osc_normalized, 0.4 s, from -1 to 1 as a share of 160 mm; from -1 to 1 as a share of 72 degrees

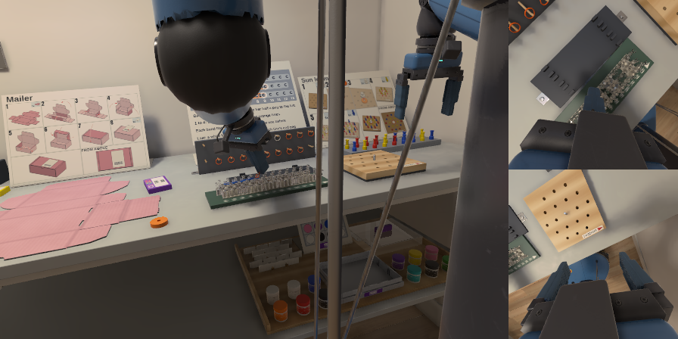R 434 -187 164, 14 0 -99, 0 -100 0, 94. L 442 184 59, 35 -30 -89, -64 -77 0, 0. Base. Camera -223 172 250, 96 4 -28, 2 -100 -8

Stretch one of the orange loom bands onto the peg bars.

[0.000, 0.000, 0.000, 0.000, 0.000, 0.000, -1.00, -0.027, -0.034, 0.000, -0.013, -0.014, -0.002, 1.00, 0.000, 0.000, 0.000]
